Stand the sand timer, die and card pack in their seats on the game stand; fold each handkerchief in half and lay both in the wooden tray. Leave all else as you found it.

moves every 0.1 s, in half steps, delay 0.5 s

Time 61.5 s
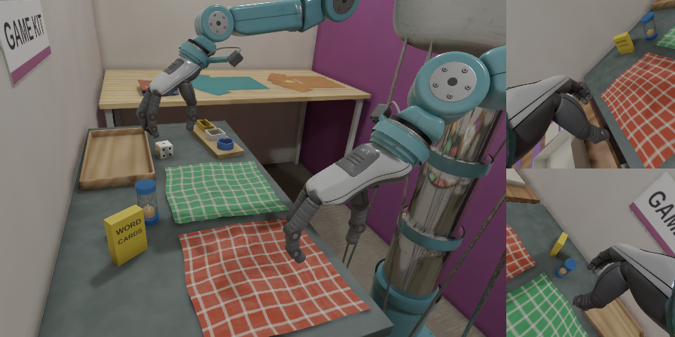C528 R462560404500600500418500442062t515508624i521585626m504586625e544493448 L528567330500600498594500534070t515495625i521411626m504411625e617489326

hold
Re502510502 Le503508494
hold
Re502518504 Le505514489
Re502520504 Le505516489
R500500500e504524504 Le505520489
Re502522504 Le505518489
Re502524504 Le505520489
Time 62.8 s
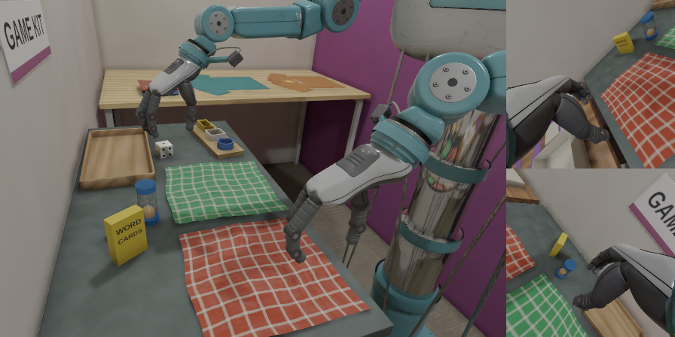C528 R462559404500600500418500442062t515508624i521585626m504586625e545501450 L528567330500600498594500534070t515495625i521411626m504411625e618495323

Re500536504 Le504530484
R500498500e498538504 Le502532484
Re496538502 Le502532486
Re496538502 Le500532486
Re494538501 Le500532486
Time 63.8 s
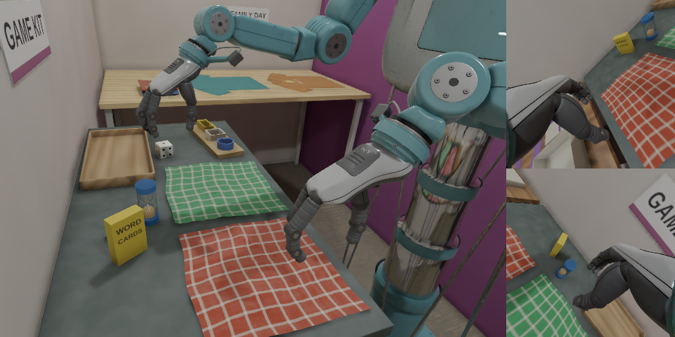C528 R462559404500600500418500442062t515508624i521585626m504586625e544519452 L528567330500600498594500535070t515495625i521411626m504411625e620510315

Re488538499 L500500500e493534487
Re486538498 Le493534487
Re484538498 Le491534487
Re484538496 Le489534489
Re484536496 Le489534489
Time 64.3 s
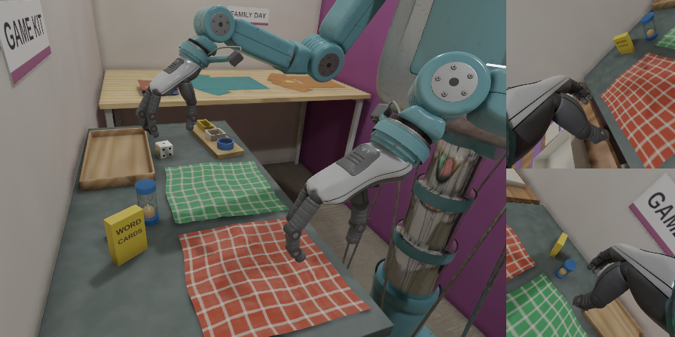C528 R462559404500600500418500442062t515508624i521585626m504586625e542530452 L528566330500600498594500534070t515495625i521411626m504411625e619520312

Re482534496 Le489532489
Re482534496 Le487532488
R500500500e481534494 Le487532488
Re481534494 Le485534490
Re479534494 Le485532490
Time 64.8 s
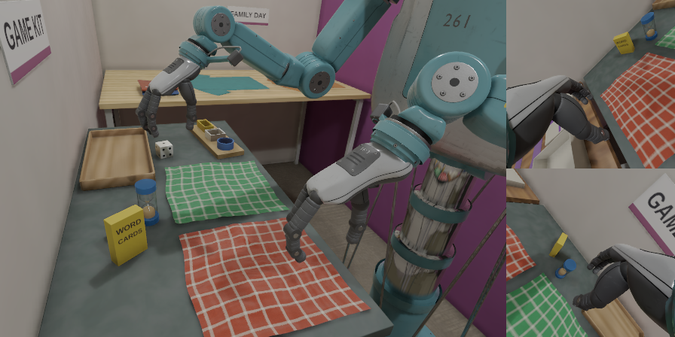C528 R462559404500600500418500442062t515508624i521585626m504586625e538540451 L528566330500600498594500535070t515495625i521411626m504411625e617529308

Re479532494 Le483532490
Re477532493 Le483532490
Re477532491 Le481532492
Re477530491 Le481532492
Re475528491 Le479530492
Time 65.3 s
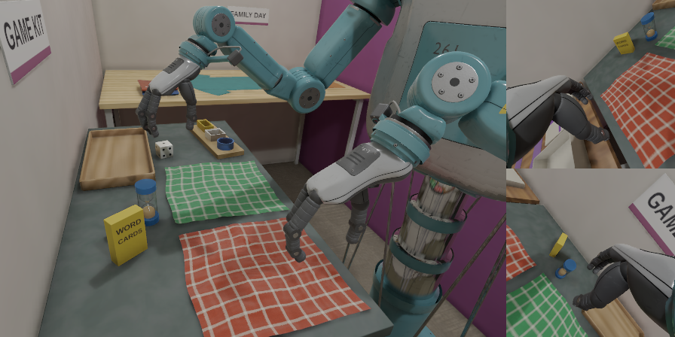C528 R462559404500600500418500442062t515508624i521585626m504586625e533549450 L528567330500600498594500534070t515495625i521411626m504411625e614538305

Re475530491 Le479530492
Re473528491 Le477530491
Re473528491 Le477530491
R500502500e473528489 Le475530491
Re471528487 Le473528491
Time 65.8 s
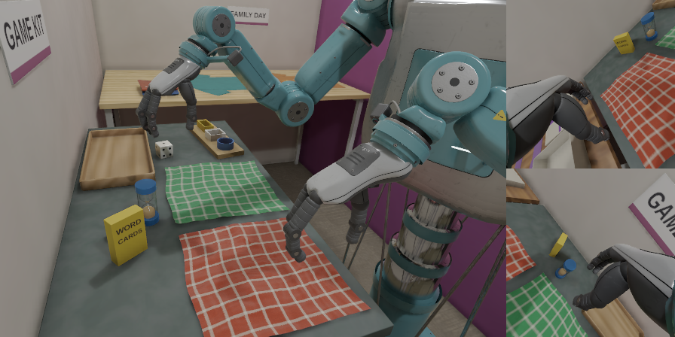C528 R462559404500600500418500442062t515508624i521585626m504586625e527557447 L528566330500600498594500534070t515495625i521411626m504411625e609546303

Re471524487 Le473528493
Re475520489 L500502500e476524495
Re479516492 Le480520496
Re480514496 Le482518496
Re477510511 Le482516496
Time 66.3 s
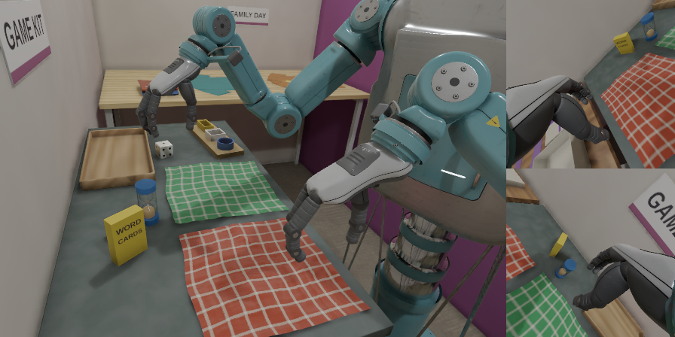C528 R462559404500600500418500442062t515508624i521585626m504586625e520565445 L528567330500600498594500534070t515495625i521411626m504411625e602554301

Re475504527 Le482514498
Re476502530 Le484512498
R500502500e481502524 Le488512499
Re486502519 L500502500
R500502500
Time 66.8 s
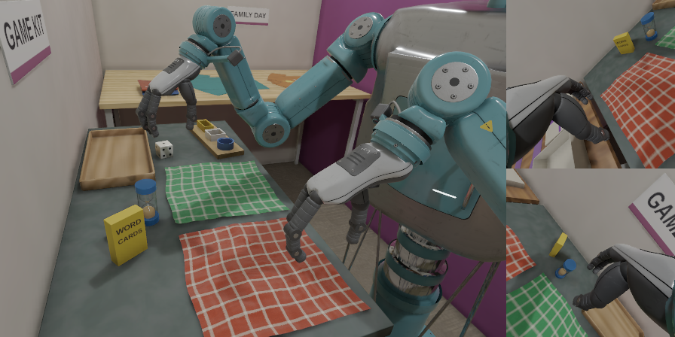C528 R462559404500600500418500442062t515508624i521585626m504586625e513569444 L528567330500600498594500534070t515495625i521411626m504411625e597559299

Re491502511 L500502500e492506499
Le492506497
hold
hold
hold
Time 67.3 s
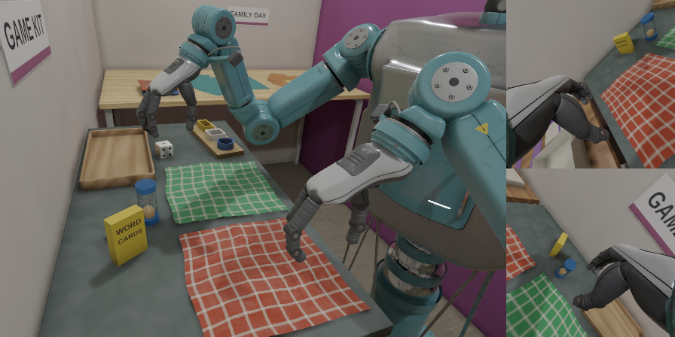C528 R462559404500600500418500442062t515508624i521585626m504586625e509569449 L528567330500600498594500534070t515495625i521411626m504411625e593562299

hold
hold
hold
R490514483e499498510
R480530463e496494516
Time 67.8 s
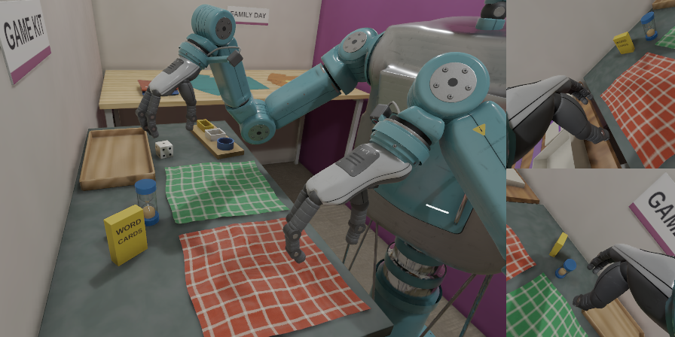C528 R462559404500600500418500442062t515508624i521585626m504586625e507569450 L528567330500600498594500534070t515495625i521411626m504411625e592563299

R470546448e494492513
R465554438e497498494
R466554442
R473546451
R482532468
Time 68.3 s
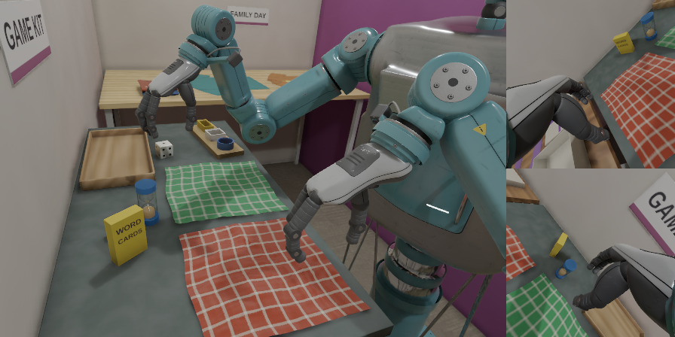C528 R461561402500600500418500442062t515508624i521585626m504586625e507569452 L528567330500600498594500534070t515495625i521411626m504411625e592563299

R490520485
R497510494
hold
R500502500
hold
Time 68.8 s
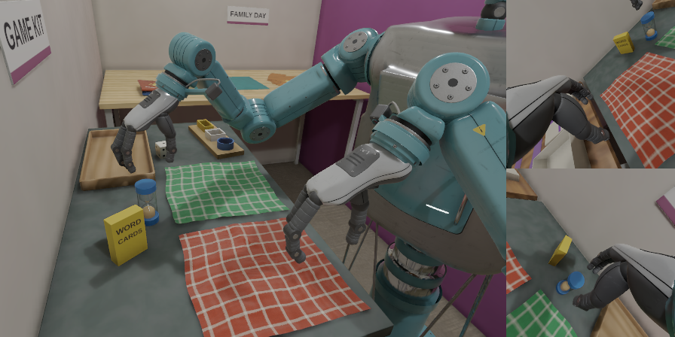C528 R453574388501600500418501442062t515508624i521585626m504586625e507569447 L528567330500600498594500534070t515495625i521411626m504411625e592563299

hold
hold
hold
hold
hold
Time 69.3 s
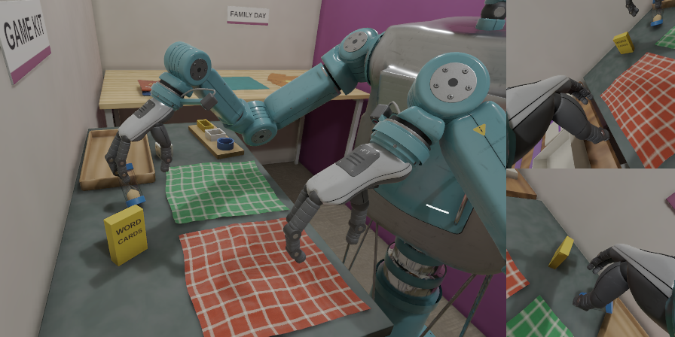C528 R452576386500600500418500442062t515508624i521585626m504586625e507570447 L528567330500600498594500534070t515495625i521411626m504411625e592563299

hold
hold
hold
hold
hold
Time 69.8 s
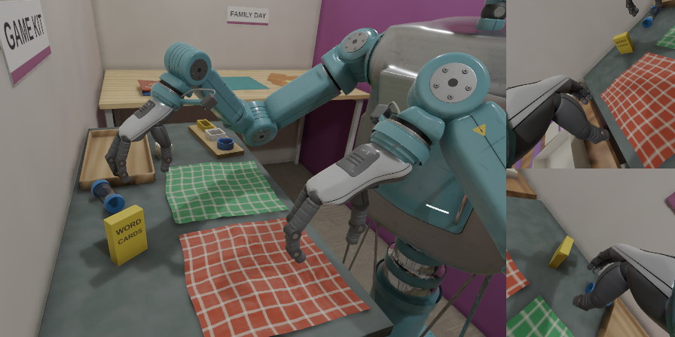C528 R452576387500600500418500442062t515508624i521585626m504586625e507570447 L528567330500600498594500534070t515495625i521411626m504411625e592563299

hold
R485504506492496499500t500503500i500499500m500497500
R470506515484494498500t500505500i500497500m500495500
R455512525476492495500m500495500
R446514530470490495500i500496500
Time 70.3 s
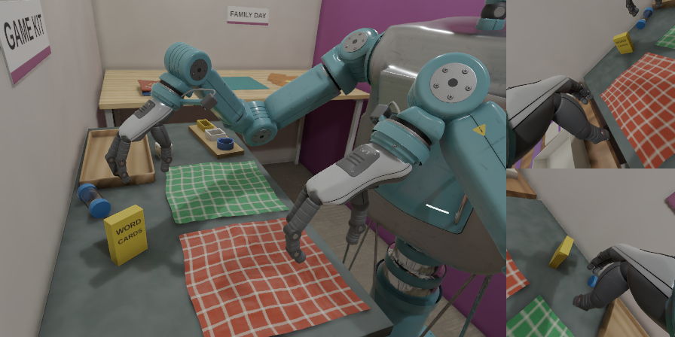C528 R452576387500600500418500442062t515508624i521585626m504586625e507570447 L528567330500600498594500534070t515495625i521411626m504411625e592563299

R438516533466490494500t500506500m500498500
R436518533466490494500t500501500i500499500
R436520533466488494500
R438522531468490496500t500498500
R443528526472492497500
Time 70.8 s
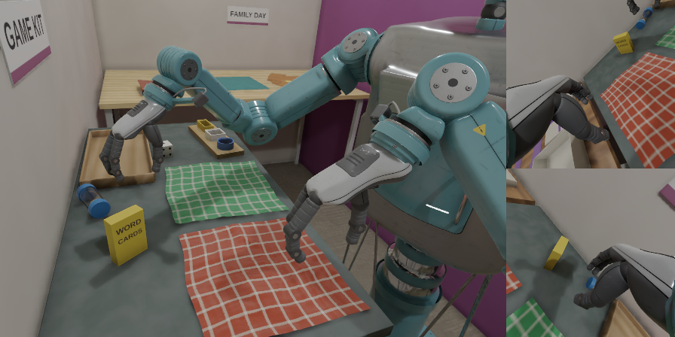C528 R445578390503599487421494439054t515512624i521582626m504581625e508570451 L528567330500600498594500534070t515495625i521411626m504411625e592563299

R452534519480494498500m500501500
R469530509488496499500
R488520503494498499500
R496512500
R498506500498500500500
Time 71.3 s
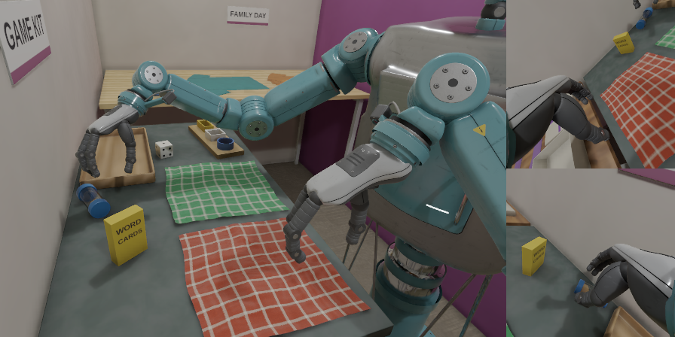C528 R429582397511590459427479435051t515514624i521581626m504580625e504566451 L528567330500600498594500534070t515495625i521411626m504411625e592563299

hold
R500502500
hold
hold
R496516498
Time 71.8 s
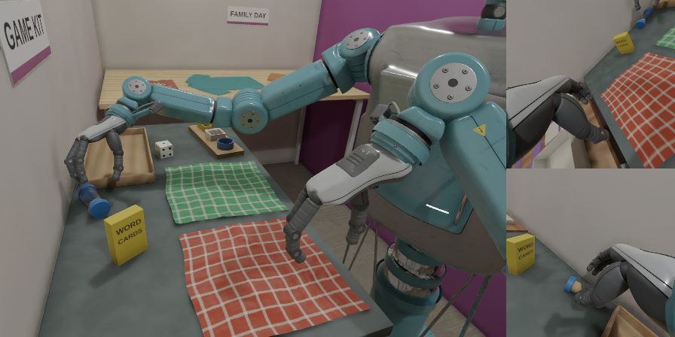C528 R423588398513586451428474435052t515514624i521581626m504581625e502562449 L528567330500600498594500534070t515495625i521411626m504411625e592563299

R495530493
R493538491502500500500
R491538493
R493534495
R494526495
R496516496
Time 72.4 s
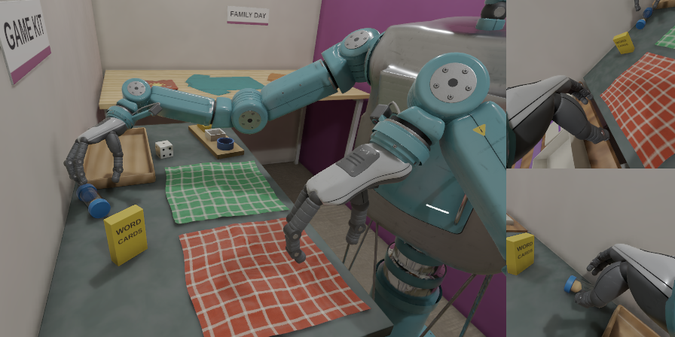C528 R423590398514586451428474435052t515514624i521581626m504581625e502562448 L528567330500600498594500534070t515495625i521411626m504411625e592563299

hold
hold
hold
R498498500t500505500i500495500m500495500
hold
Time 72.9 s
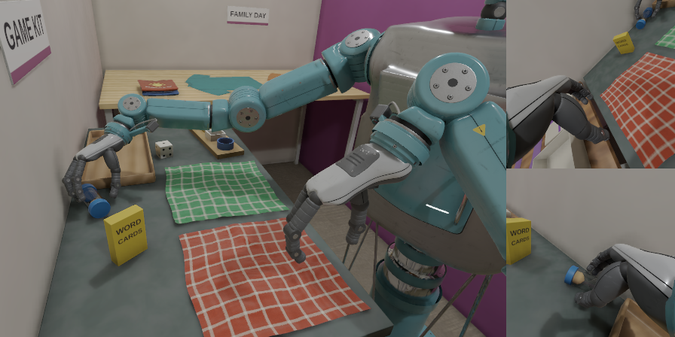C528 R421599396513586451428474435052t515514624i521581626m504581625e500559445 L528567330500600498594500534070t515495625i521411626m504411625e592563299

R498498500t500505500i500494500m500495500
R498500500t500504500i500493500m500495500
Rt500504500i500493500m500495500
R498500498t500504500i500493500m500495500
Rt500504500i500498500m500495500
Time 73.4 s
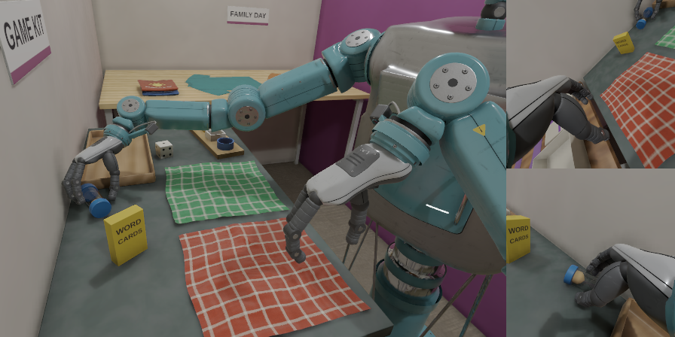C528 R421599396513586451428474435045t515517624i521577626m504577625e500558445 L528567330500600498594500534070t515495625i521411626m504411625e592563299

Rt500504500i500500499m500495500
R500502500t500503499i500494498m500499499
Rt500510498i500489498m500497499
Rt501517496i499486497m500494498
Rt501518496m500494498
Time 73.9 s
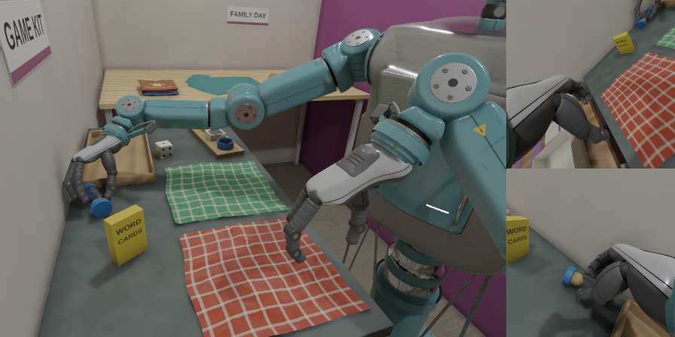C528 R420599396513586451428474435033t515522625i521569626m504570626e499557444 L528567330500600498594500534070t515495625i521411626m504411625e592563299

Rt501519495i499486496m500493498
hold
R502498502
R507482505
R517460512502498504500
R531442526503496510500
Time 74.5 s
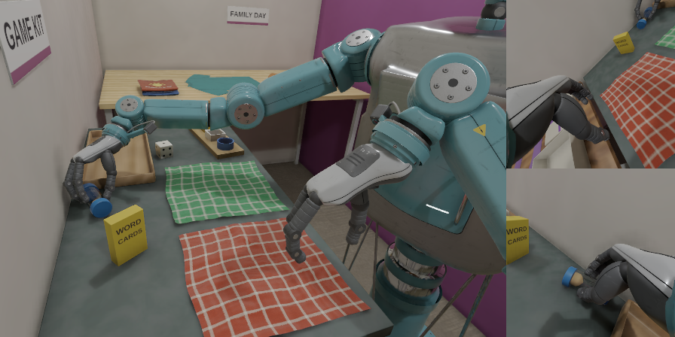C528 R420599396513586451428474435030t515524624i521567626m504569625e499557444 L528567330500600498594500534070t515495625i521411626m504411625e592563299

R544436537505494513500
R545446543508490519500
R543460545511486527500
R541470547513486530500
R541474549513486530500
R542476551513486530500
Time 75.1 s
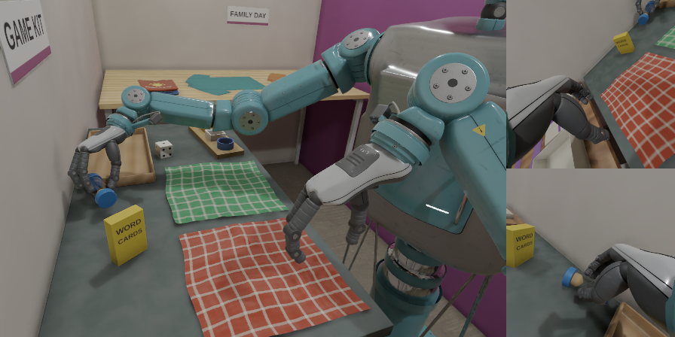C528 R425590400510588453431472433029t515523624i521567625m504569625e505566453 L528567330500600498594500534070t515495625i521411626m504411625e592563299

R542478551514484532500
R542480551515484530500
R542484551513486530500
R542486551513486530500
R544490551513486530500e548516534
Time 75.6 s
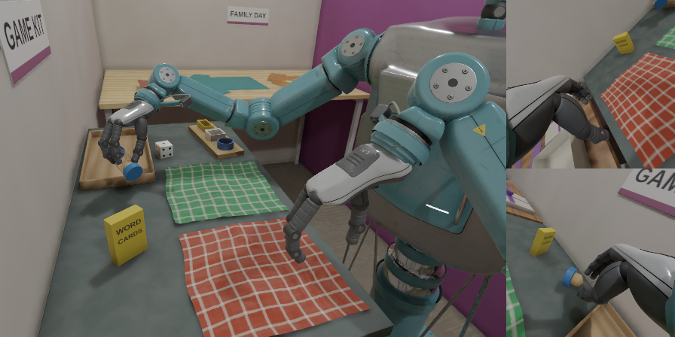C528 R436580413492593464447465423029t515523624i521567625m504569625e515573467 L528567330500600498594500534070t515495625i521411626m504411625e592563299

R546492554515486530500
R548496556515486530500
R548498556513486530500
R548500556513486530500
R548502556515486530500
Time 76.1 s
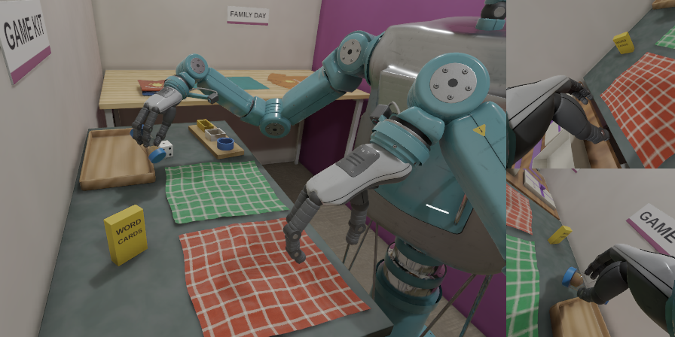C528 R446576427469591473469463413029t515523624i521567625m504569625e526576479 L528567330500600498594500534070t515495625i521411626m504411625e592563299

R548504556515486530500
R548506558513486530500
R548506558513486530500e562518501
R550508556515486530500e561516497
R548508556515486530500
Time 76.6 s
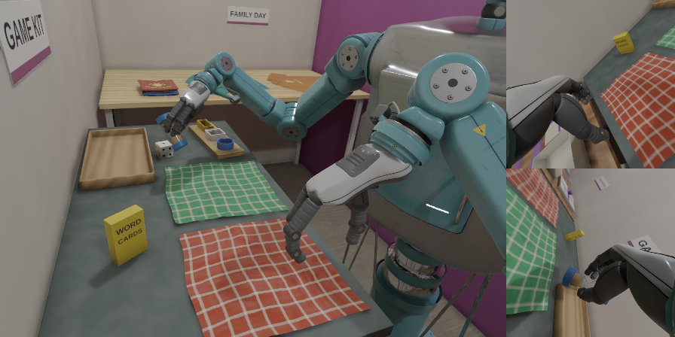C528 R458574442447582478490469406029t515523624i521567625m504569625e543581486 L528567330500600498594500534070t515495625i521411626m504411625e592563299

R548508556515486530500
R548508558515488530500
R548510558513488530500
R548514558511488525500
R544518553510490519500
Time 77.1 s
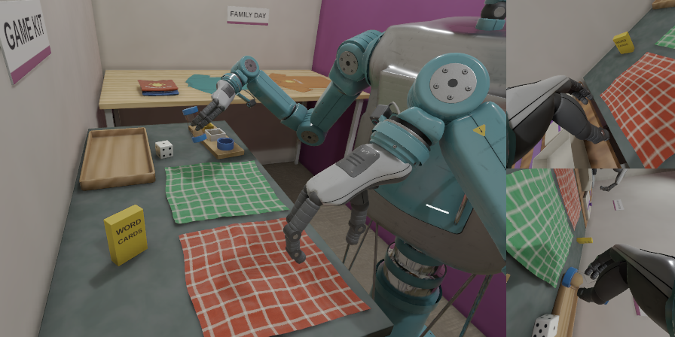C528 R471575457428567480510481402029t515523624i521567625m504569625e560585487 L528567330500600498594500534070t515495625i521411626m504411625e592563299

R537522546507494511500
R525518531503498506500
R512512515
R505506507
hold
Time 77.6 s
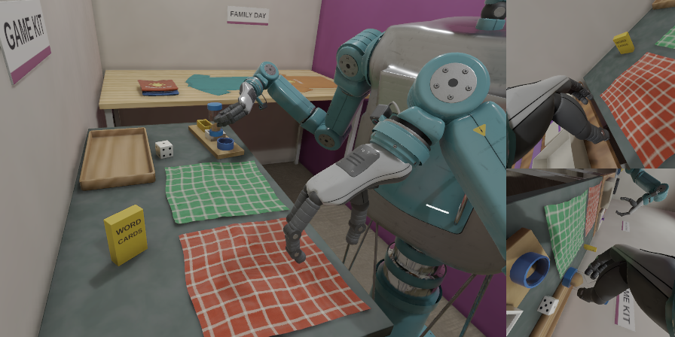C528 R483577473416549477524497403029t515523624i521567625m504569625e574586485 L528567330500600498594500534070t515495625i521411626m504411625e592563299

R500502502
hold
R500500500
hold
hold
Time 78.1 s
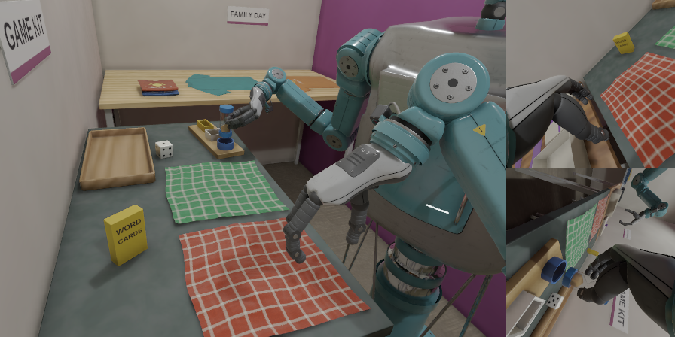C528 R488581479414545477526500403029t515523624i521567625m504569625e577586485 L528567330500600498594500534070t515495625i521411626m504411625e592563299

hold
R500502498
R500506498
R500510498
R500512498
R500512498
R500512500
R500512500
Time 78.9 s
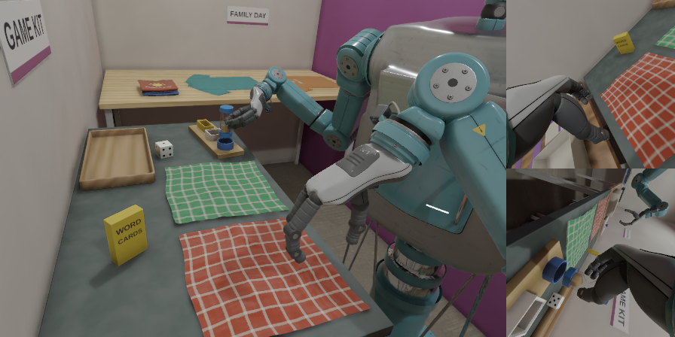C528 R488581479414545477526500403029t515523624i521567625m504569625e577586484 L528567330500600498594500534070t515495625i521411626m504411625e592563299

R500512500
R500512500
R500510500
R500510500
R500512500
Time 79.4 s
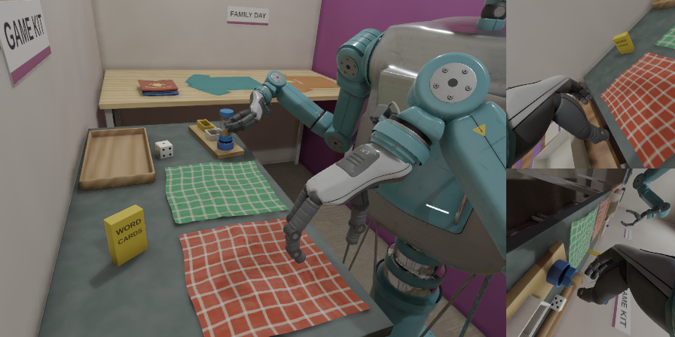C528 R488584478414545477526500403029t515523624i521567625m504569625e578587483 L528567330500600498594500534070t515495625i521411626m504411625e592563299

R500512500
R500512500
R500512500
R500512500
R500510500
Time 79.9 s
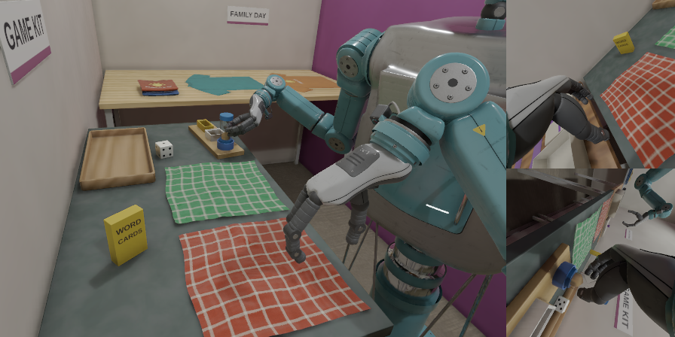C528 R488587478414545477526500403029t515523624i521567625m504569625e578587482 L528567330500600498594500534070t515495625i521411626m504411625e592563299

R502508500
hold
R500500500
Rt504519495
hold
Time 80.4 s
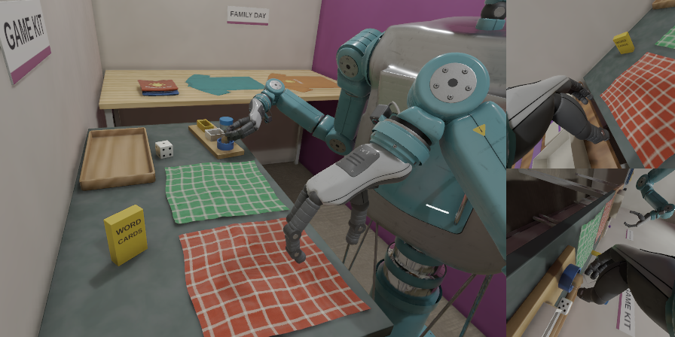C528 R488591478414545477526500403029t515523624i521567625m504569625e579588481 L528567330500600498594500534070t515495625i521411626m504411625e592563299

hold
hold
hold
Rt501512497i500492498m500496498
Rt500503500i500498500m500499500
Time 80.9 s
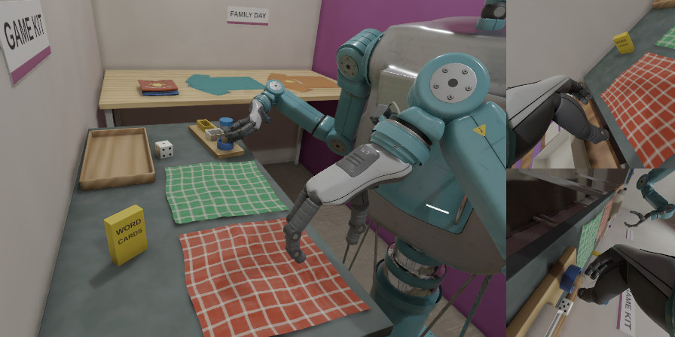C528 R488591478414545477526500403029t515523624i521567625m504569625e579588481 L528567330500600498594500534070t515495625i521411626m504411625e592563299

R500500500t500499500i500501500m500501500
Rt500499500i500501500m500502500
Rt500499500i500502500m500502500
Rt500498500i500503500m500503500
Rt500494500i500509500m500506500
Rt500489500i500513500m500511500
Rt500489500i500513500m500512500
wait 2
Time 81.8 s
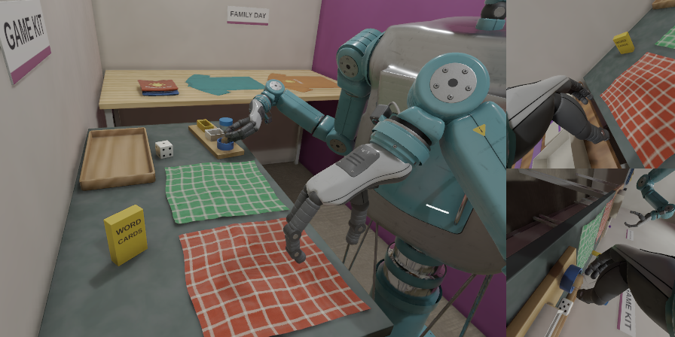C528 R488591478414545477526500403034t515521625i521569626m504571625e579588481 L528567330500600498594500534070t515495625i521411626m504411625e592563299

hold
hold
R500498500
R502490500
R504470500496508498500
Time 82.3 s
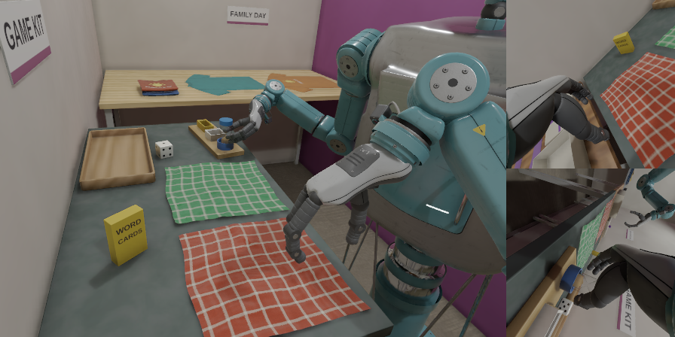C528 R488591478414545477526500403061t515509625i521584626m504585625e579588481 L528567330500600498594500534070t515495625i521411626m504411625e592563299

R502446500490516497500
R493424495487522494500
R481418492485528492500
R473438491483530492500
R473464491481532492500
R475480491481532492500
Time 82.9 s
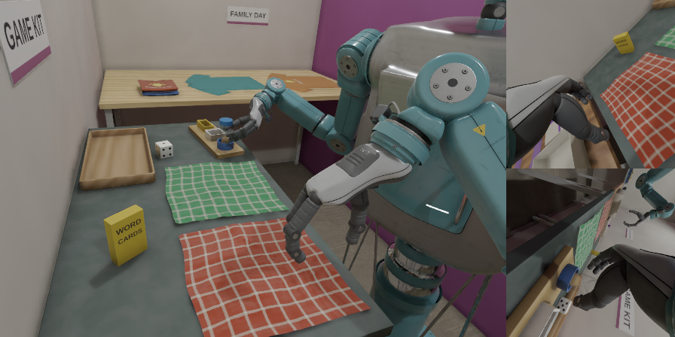C528 R489586478414546479522498402062t515508625i521585626m504585625e579587481 L528567330500600498594500534070t515495625i521411626m504411625e592563299

R475488491481532492500
R475492491483532492500
R475494491483532492500
R475494491483532494500
R473496491483532492500
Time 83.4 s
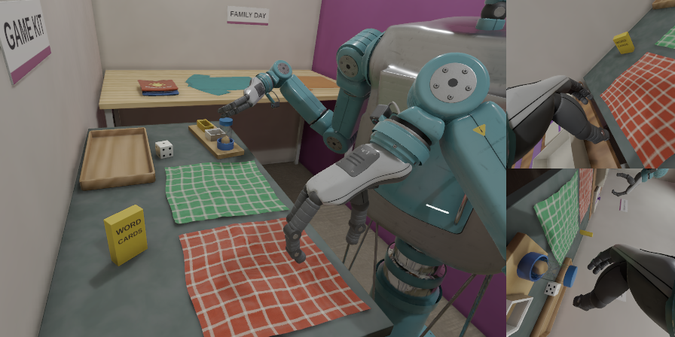C528 R483571477414551495495482402062t515508625i521585626m504585625e577588481 L528567330500600498594500534070t515495625i521411626m504411625e592563299

R473498491481530492500e473516469
R473498491481530492500
R473500491483532492500
R473500491483532492500
R473500491483532492500
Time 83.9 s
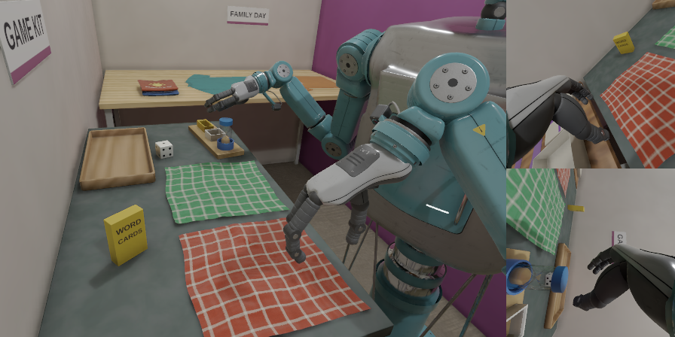C528 R476569475419557512465468412062t515508625i521585626m504585625e574591476 L528567330500600498594500534070t515495625i521411626m504411625e592563299

R473500493483532492500
R473502493483532492500
R477502493485528492500
R488500497491516495500
hold
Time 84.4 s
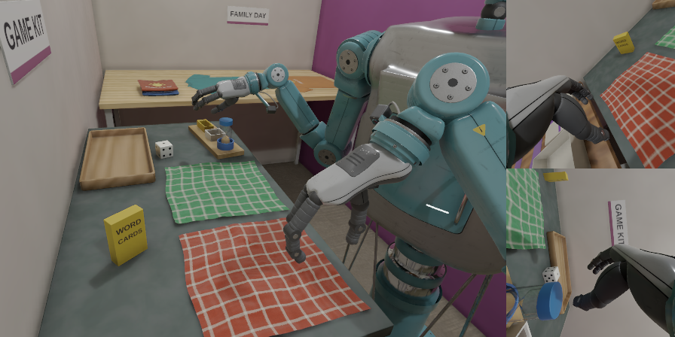C528 R469569473429566523439459432062t515508625i521585626m504585625e565595466 L528567330500600498594500534070t515495625i521411626m504411625e592563299

R500500500
hold
R496502500498504500500
R486502496493516495500e483500490
R477502493485526492500e471498489
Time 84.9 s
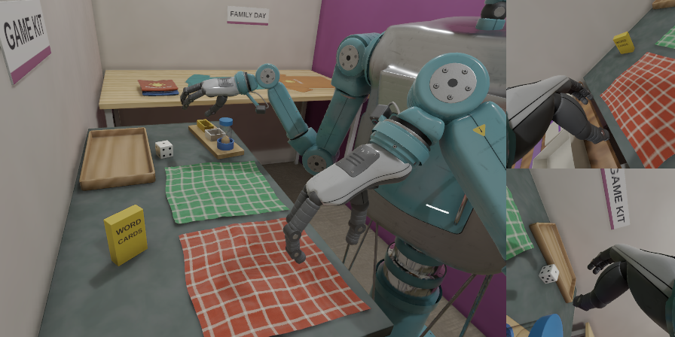C528 R464570472439574529424456453062t515508625i521585626m504585625e557596459 L528567330500600498594500534070t515495625i521411626m504411625e592563299

R473502493483530492500e465496490
R475504493483532492500e465494492
R474504495483532492500e462492494
R476506495481532492500e461492490
R476506495481532492500e456490477
